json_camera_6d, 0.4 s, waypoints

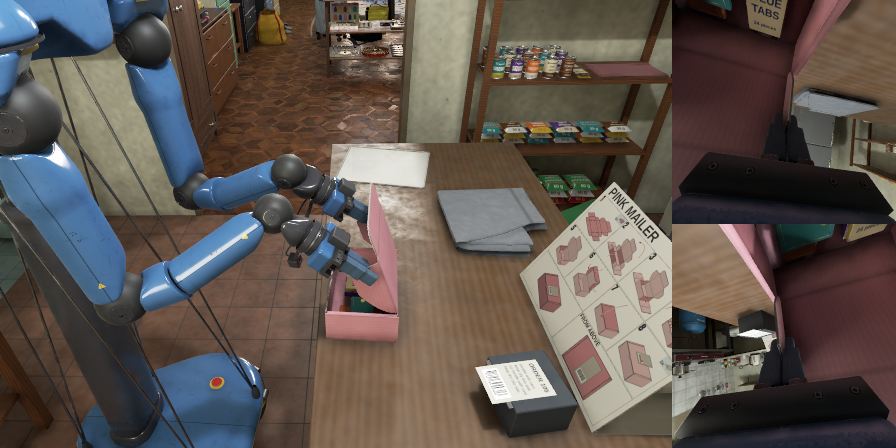R 67 100 916, 83 53 18, 20 -57 79, 6. L 85 -12 1080, 84 45 30, -1 -54 84, 6. Base. Camera 1571, -2 -83 -56
{"right": {"position": [0.067, 0.100, 0.916], "rotation": [-0.529, 0.621, 0.579, 0.196, -0.575, 0.795], "gripper": 0.006}, "left": {"position": [0.085, -0.012, 1.080], "rotation": [-0.542, 0.709, 0.451, -0.008, -0.541, 0.841], "gripper": 0.006}, "base": [0.000, 0.000, 0.000]}

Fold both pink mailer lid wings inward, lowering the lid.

{"right": {"position": [0.036, 0.123, 0.934], "rotation": [-0.194, 0.752, 0.630, 0.179, -0.604, 0.777], "gripper": 0.000}, "left": {"position": [0.056, 0.009, 1.100], "rotation": [-0.207, 0.840, 0.502, 0.010, -0.511, 0.859], "gripper": 0.000}, "base": [0.000, 0.000, 0.000]}
